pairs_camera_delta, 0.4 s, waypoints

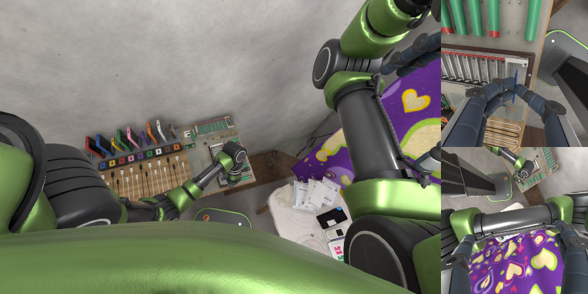R 244 -49 232, 0 41 91, 17 -90 40, 126, tips 0 -75 146, 12 74 147, -12 74 147. L 34 154 912, -17 30 94, 25 93 -25, 0, tips 0 8 145, 12 -7 146, -12 -7 146. Base. Head 10 66. Camera 1814, 0 -41 -91

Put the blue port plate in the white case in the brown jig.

R: position x=+0 y=-1 z=+0 | L: position x=+7 y=+12 z=-2 rotation rx=-0.7 ry=+0.1 rz=-0.2 thumb thumb_x=+0 thumb_y=-8 thumb_z=-3 index index_x=+0 index_y=+6 index_z=-2 middle middle_x=+0 middle_y=+6 middle_z=-2 | base forward=+0 left=+0 turn_left=+0.0 | head pan=-0.1 tilt=-0.1
